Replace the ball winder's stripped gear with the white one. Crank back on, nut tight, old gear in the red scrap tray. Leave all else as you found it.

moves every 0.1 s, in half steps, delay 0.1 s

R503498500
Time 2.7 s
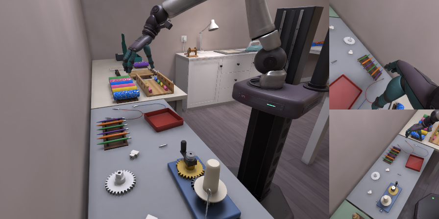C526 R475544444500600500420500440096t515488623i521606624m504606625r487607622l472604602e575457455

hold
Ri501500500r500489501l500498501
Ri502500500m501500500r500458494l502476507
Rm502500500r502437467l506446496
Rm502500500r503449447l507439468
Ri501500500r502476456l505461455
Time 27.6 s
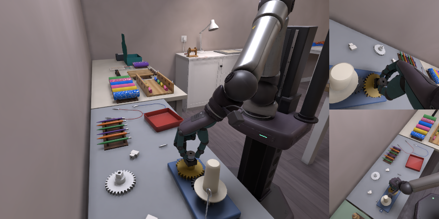C526 R520588355501600500400501492018t516529624i524563625m505562624r490540559l479540554e591488420

R502498501499406502500t500514496l500501498
R502498501499414502500t500512497m501495499r500501498l500501498
R500498503499420502500t500510497i499493498m501495498r500501499
R500498503499424502500t500512497i499492498m500494498
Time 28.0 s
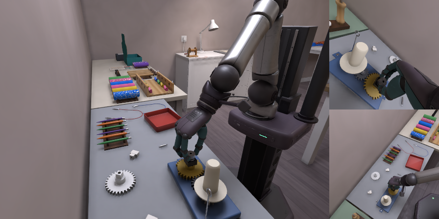C526 R520588355501600500418501443019t515529624i524563625m506563625r490541557l478541551e589487428

R500500503500424500500t501515496i498491497m500493497r500502499e430514569
R502500501500420500500
R502500501500414500500
R502498501498406499500e375562599
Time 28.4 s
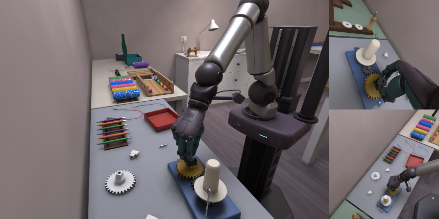C526 R520588355500600501452501412018t515529624i523563625m506562625r490543556l478541551e576490440

R502498501498392499500
R502498501498378499500
R500498503497368500500
R500498503497364500500
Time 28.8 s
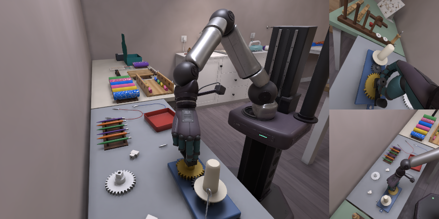C526 R520587354500600501517501401019t515528624i523562625m506562625r490543556l478541551e552506453

R502498504498364499500
R502498501500364500500t501511497i499494498m500496498
R503500503501364498500
R503500503501364498500t501512497i499493498
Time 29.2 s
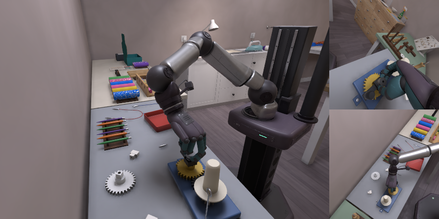C526 R520587354499600500583501444019t515529624i523563625m507562625r490543556l478541551e535524445

R503500503501364498500t500514496i499492498m499494498
R503498503503368500500t500516496i499491498
R503498503503404500500
R500498503503446500500i499491497
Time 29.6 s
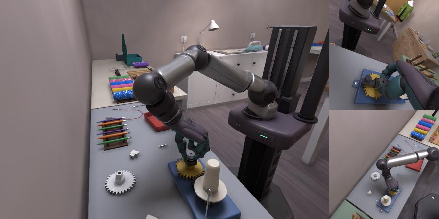C526 R520587354500600500599500515018t515529624i524563626m506562625r490543556l478541551e531533426

hold
Rt500510497i499494498m501496499
hold
hold
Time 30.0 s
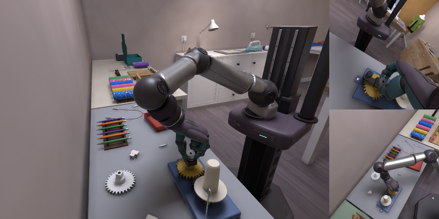C526 R520587355500600500597500523019t514529624i524563625m506562625r490543556l478541551e531534424

R502500504500502500500t500506499i499496499m500498499
R502498504500506500500t500501500i500499500m499500500
R500492503500520500500t500498500i500502500m499502500e497500516
R502486501499538502500t500497500i500504500m500504500e498492533
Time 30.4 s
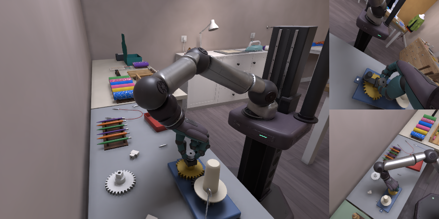C526 R520587355500600501598500520022t514527624i524564626m506563626r490543556l478541551e531533425

R502486501499574502500t501495500i500507500m500507500r500499502l500499501
R502490501499606502500t501496500m500506500r500498504l500499504
R500494503500628500500t501498500m500504500r500499503l500499503
R502496501498638499500r500499506l501499505
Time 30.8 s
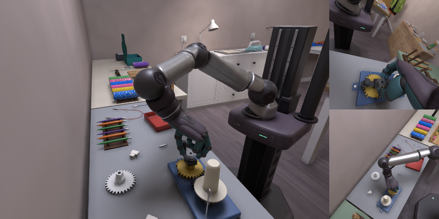C526 R520586355499600501595501467032t515523624i524570626m506570626r490541559l478540554e533527438

R502498501498640499500
R502498501498642499500l500500503
R502498501497642500500r500500502l500500502
R502500501497642500500r500500502l500500502
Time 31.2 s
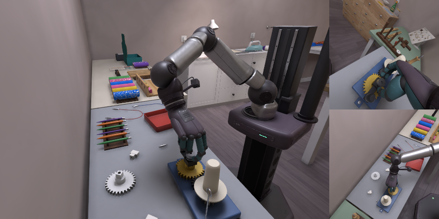C526 R520585355500600502540501409033t515523624i524571626m506571625r490541564l478540558e546511453

R502502501499642502500
R500502503499638502500
R500498503497620503500r500499501
R500494503497598503500
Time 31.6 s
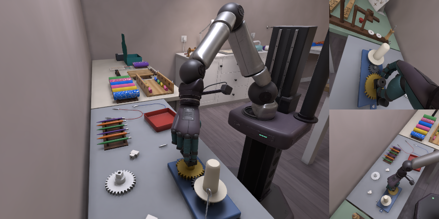C526 R520586355501600502463502407033t515523624i524571626m506571625r490541565l478540559e572492444

R500494503497582503500
R500494503499576502500
R502494501499574502500
R502494501499576502500
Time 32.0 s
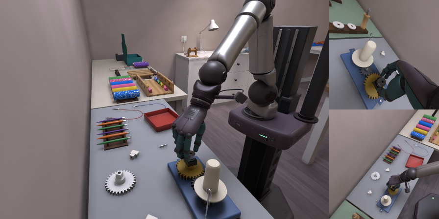C526 R520586355501600501425501434033t515523624i524571626m506571625r490540566l478540559e587487431

R502494501499576502500
R499496502500584503500e517502456
R499496502500600503500
R497498500500616503500
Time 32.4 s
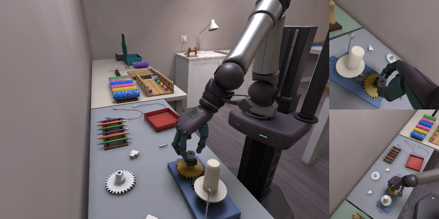C526 R520586355501600500403501477033t515523624i524571626m506571625r490540566l478540559e592487424

R499498502500628503500
R502500501502626501500
R502506501500602500500
R504512501500572500500
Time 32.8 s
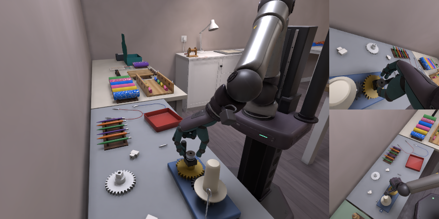C526 R520586354500600499411500545033t515523624i524571626m506571625r490540566l478540559e588491410

R503512503501540498500
hold
hold
hold
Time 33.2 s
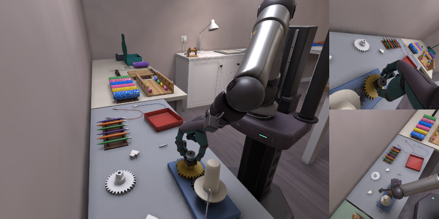C526 R520587354500600500420500560033t515523624i524571626m506571625r490540566l478540559e586493406

Rt500502500i500497500m500497500
Rt500505500i500494500m500495500
Rm500495500
Rt500505500i500494500m500495500
Rt500504500i500494500m500495500
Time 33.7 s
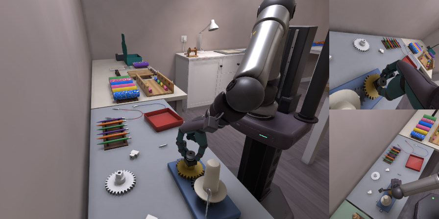C526 R520587354500600500420500560024t515526624i524566626m506566626r490540566l478540559e586493406

Rt500499500i500496500m500495500
Rt500502499i500497499m500499499
Rt500510498i499495498m500497498r500500498l501500499
Rt501517495i499493497m500494497r500500497l501500497
Rt501518495i498491497m500492497
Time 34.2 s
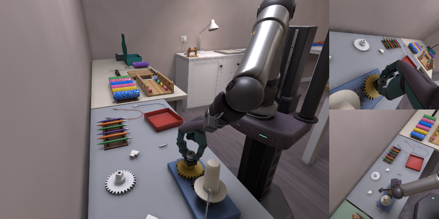C526 R520587355500600500420500560020t515528624i524563626m506563625r490540565l479540558e586493406

R500498503500498500500t501517495i498490497r500500497
R500498503499468502500m500491497r500500497l500500498
R500498503499424502500l500500498
R500498503498388499500m500492497r500500497l500500498
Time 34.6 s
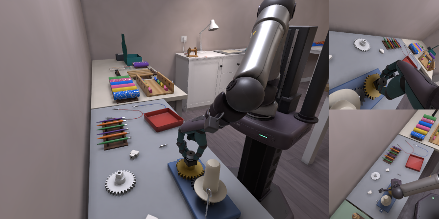C526 R520587354500600500415500552018t515529624i524562625m506563625r491540561l479540555e588491409

R500498503500372500500l500501498
R500498503499378502500r500501497l500501498
R503498503499392502500
R502498504499404502500r499501498l500501498
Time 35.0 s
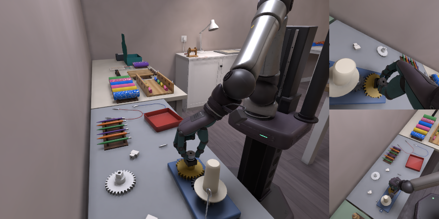C526 R520587355501600500401501485018t515529624i524562625m506563625r491540558l479541553e591487422

R500498503499414502500
R500498503499420502500
R500498503500424500500r500502499
R500500503498426499500e429516571
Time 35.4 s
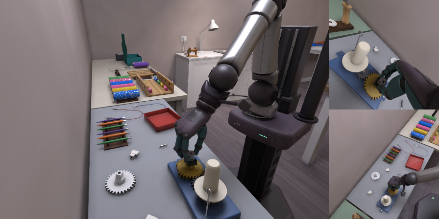C526 R520587355500600501421501438018t515529624i524562626m506563625r490541557l478542551e587487431

R500500503498420499500
R500500503497412497500
R500498503497404497500
R500498503497390497500
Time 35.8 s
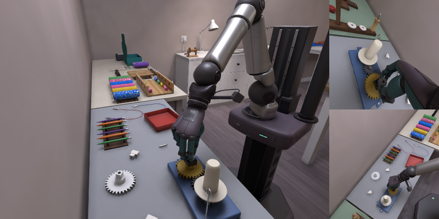C526 R520588355500600502459502409018t515529624i524562626m506563625r490542556l478542551e570493445

R500498503497378497500
R500498503497368497500
R500498503497364497500
R500498503500364497500
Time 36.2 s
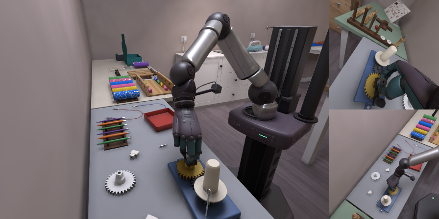C526 R520587355499600501519501402018t515529624i524562626m506563625r490543556l478542551e552506454

R502498501500362497500
R502498501501362498500
R502500501501362498500e443584385
R502500501501364498500
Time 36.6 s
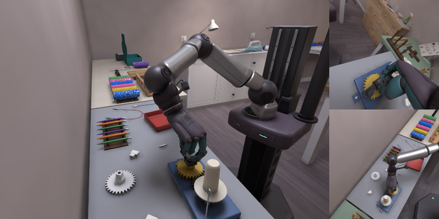C526 R520587355499600500584501445018t516529624i524562626m506563625r490543556l478542551e535525445

R502500501503370497500
R502498501503408497500
R502498501504450498500
hold
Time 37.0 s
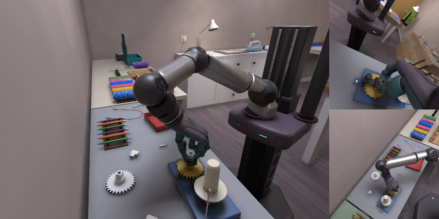C526 R520587355500600499598500519018t516529624i524562626m506563625r490543556l478542551e530534425

hold
hold
R502498501500500500500
Rt500509498i499495499m500496499
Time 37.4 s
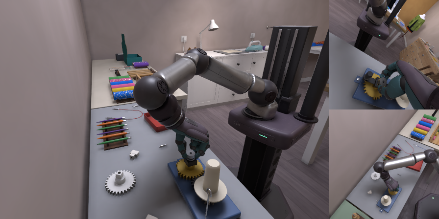C526 R520587355500600500597500523019t516529624i524562626m506563625r490543556l478542551e530534424

R502500501500502500500t500501500i500499500m500499500
R502496501500512500500t500498500i500502500m500502500
R502488501500526500500t500496500i500504500m500504500
R500486503500554500500t500494499i500508499m500507499r500499502l500499501
R500488503500590500500t500495500r500497503l501497503e507472580
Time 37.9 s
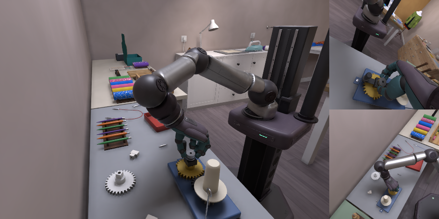C526 R520586354500600500599500514025t516526624i524566626m507566626r490542556l478542551e531534425

R502494504500620500500t500498500i500504500r500498506l500498505e517458609
R502496504498634499500t500501500m500501500r500499504
R502496501498640499500r500500503l500500503
R502498501498642499500i500499500r500500502
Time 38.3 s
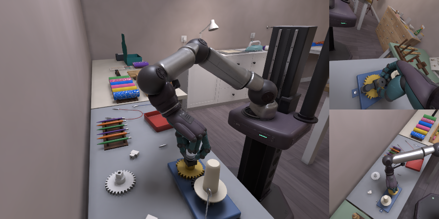C526 R520585355500600501586501449033t516523624i524571626m507571625r490540562l478539556e533527441

R502498501497642500500r500500502l501500502
R502500501497642500500t499500500r500500502
R502500501499642502500r500500502l500500502
R500502503500642500500r500500502l500500502
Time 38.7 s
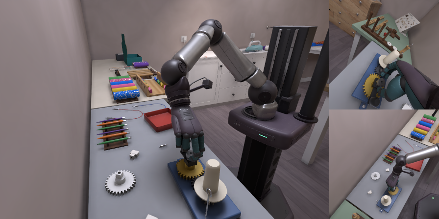C526 R520585354501600501510501401032t515523624i524570626m507571625r490540564l479539558e554504454

R500500503499630502500
R500498503497608503500
R500494503497590503500
R500494503497578503500
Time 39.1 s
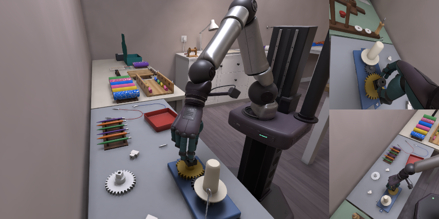C526 R520586355501600501445502416032t515523624i524570626m507571625r490540566l478539560e579489439

R500494503499576502500
R502494501499576502500
R502494501499578502500
R502494501500582503500
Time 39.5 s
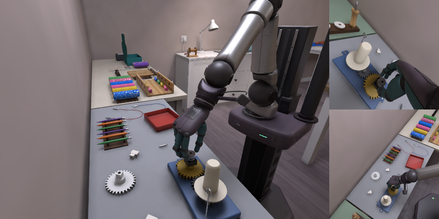C526 R520586355502600500415501448032t515523624i524570626m507571625r490540566l478539560e590486428

R499496502502594501500e508506451
R499498502502608501500
R499498502500622503500
R499498502500630503500
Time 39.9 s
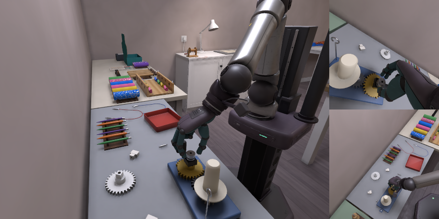C526 R520585355501600499400501505032t515523624i524570626m507571625r490540566l478539560e591488419

R502504501502614501500
R503512503503586500500
R503514503503552500500
hold
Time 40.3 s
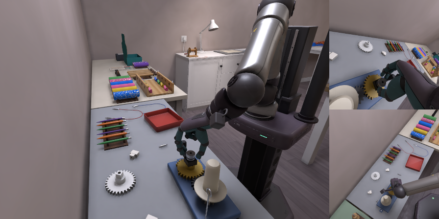C526 R520587355500600500418500557032t515523624i524570626m507571625r490540566l478539560e586493407

hold
hold
hold
Rt500504501i500494500m500496501
hold
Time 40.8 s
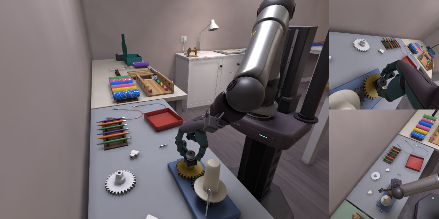C526 R520587355500600500420500560030t515524624i524569626m507570625r490540566l478539560e586493406

Rt500505500i500494500m500495500
Rt500506500i500494500m500494500
Rt500506500i500494500m500494500
Rt500501500i500499500m500494500
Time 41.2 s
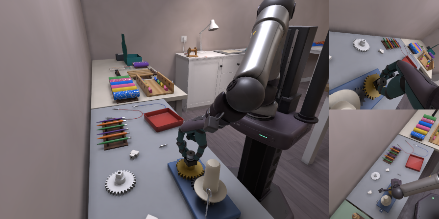C526 R520587355500600500420500560020t515528626i525563626m507564626r490540566l478539560e586493406

Rt501507497i499496498m500497498
Rt501514496i498493498m499495497r500500498l501500498
Rt501517494i498492497m499494496r500500497
Rt501516495l501500497
R500498503498484499500t501516495i499491497m500493497r500500497l501500497
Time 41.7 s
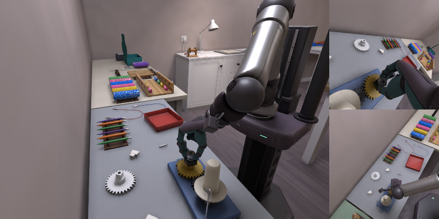C526 R520587354500600500420500560018t515529624i524562626m506563625r490540563l479539558e586493406

R500496503498446499500m500492497r500500497
R500496503498406499500t501516495r500500497l500500498
R500496503499382502500t501517495r500500497l500500498
R502496504499376502500t501518495i498491497l500500498
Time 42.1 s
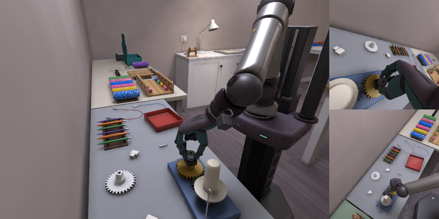C526 R520587354501600500402501521018t515529624i524562625m506563625r491540560l479539555e589489415

R502496504499386502500r500501497l500501498
R502498504499396502500l500501498
R500498503499408502500
R500498503499416502500
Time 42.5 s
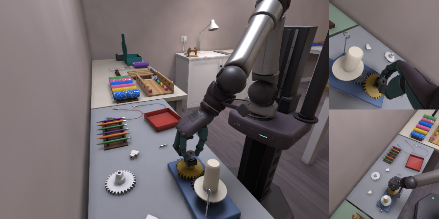C526 R520587355501600501409501458018t515530624i524562625m506564625r491541557l479540552e591487426

R500498503499422502500i498490497m500491497r499501499l500501499e453506557
R500498503500424500500
R499498504498422499500
R499498502498420499500t500517495r500502499l500501499
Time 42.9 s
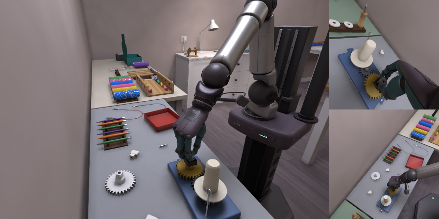C526 R520587355500600502437501422018t515530624i524562625m507564625r490541556l478541551e582488436

R499498502498416499500
R500498503498402499500
R500498503497386497500
R500498503497376497500
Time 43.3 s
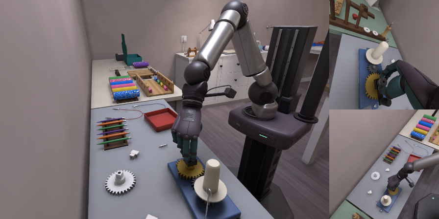C526 R520587355500600502487502401018t515529624i524562625m507563625r490543555l478542550e562499451

R499498502497370497500
R499498502498370499500
R499498502498370499500
R502498501500370500500
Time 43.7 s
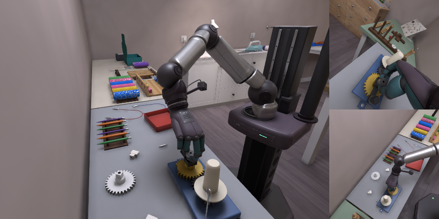C526 R520587355500600500559500419018t515529625i524562626m507563626r490543555l478542550e540519452

R502498501500368500500
R502500501500368500500
R502498501501374498500e467562382
R503496500503408500500
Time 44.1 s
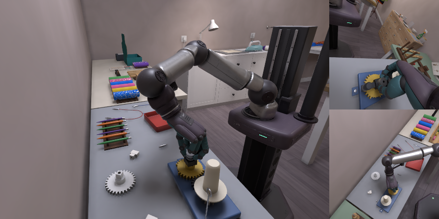C526 R520587355500600499598500483018t514530624i524562625m507563626r490543555l478542550e531531435

R503492500
R503490500503480500500
R502490501
hold
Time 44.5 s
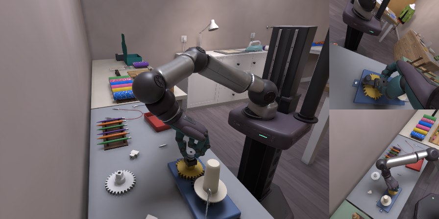C526 R520586355500600500600500505018t514530624i524562625m507563626r490543555l478542550e530533429

R502496501502500501500
hold
hold
R502498501
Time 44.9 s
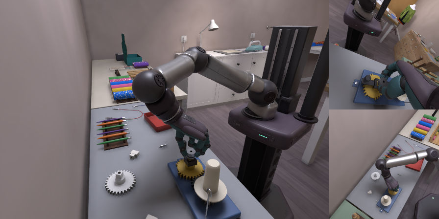C526 R520585355500600500600500505018t514530624i524562625m507564626r490543555l478542550e530533429

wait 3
Rt503518495m499491496
R503498500
hold
hold
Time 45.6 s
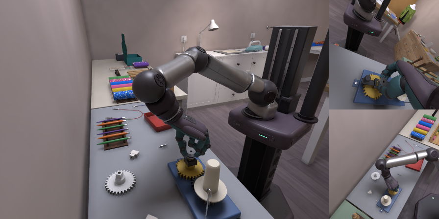C526 R520585355500600501600500505018t515529625i524562625m506563625r490543555l478542550e530533428

hold
R499480502500506500500
R493460508500514500500
R472446526500536500500t501516495i499492498
R454448545500556500500
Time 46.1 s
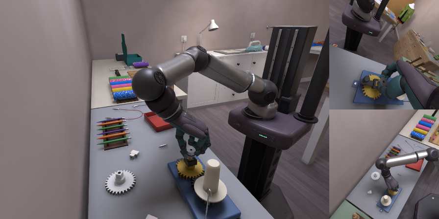C526 R520582355500600501600500500018t515529625i524562625m506563625r490543555l478542550e531531430

R440468557500574500500
R440490557500582500500
R444510552500588500500e517482599
R450522546499588502500
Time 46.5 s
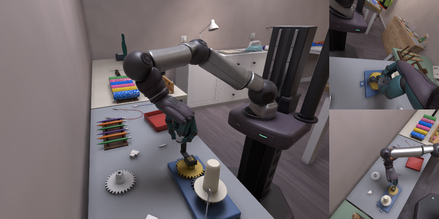C526 R510577364500600501591500459018t515529625i524562626m506563625r490543555l478542550e534526445

R454532545499588502500t501515496m500492497
R456542542499588502500
R459560538500588500500
R463576537498584499500i499493498
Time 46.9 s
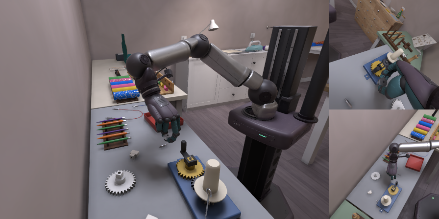C526 R501583371500600501558501419018t514529625i524561626m506563625r490543555l478542550e539522459

R474582527497568500500
R484578518499550502500
R493564508499528502500
R497550503
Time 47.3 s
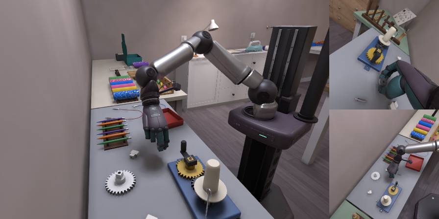C526 R497597375501600500523500403018t514529625i524561626m506563625r490543555l478542550e542521465

R502534501
R502522501
R502514501
R502508501
